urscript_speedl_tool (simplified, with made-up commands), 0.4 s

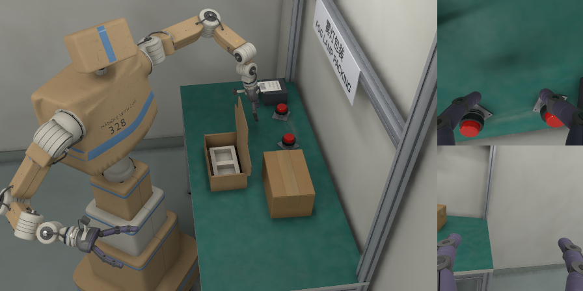R -284 1251 871, 98 7 -17, -15 -15 -98, 126, tips 0 -74 146, 0 74 147. L 162 1441 1719, 23 97 -2, 9 0 100, 78, tips 0 47 146, 0 -47 147. Base. Camera 2340, 0 69 72, 100 1 0

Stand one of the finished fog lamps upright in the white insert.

right: speedl(in_tool([-0.001, 0.001, 0.000, 0.00, 0.00, 0.00]), a=5)
right: rq_move(0)
right: set_thumb([0.000, 0.000, 0.000])
right: set_index([0.000, 0.000, 0.000])
left: speedl(in_tool([-0.175, -0.156, 0.044, -0.03, -0.18, -0.04]), a=5)
left: rq_move(98)
left: set_thumb([0.000, 0.000, 0.000])
left: set_index([0.000, 0.000, 0.000])
set_base([0.000, 0.000, 0.000])
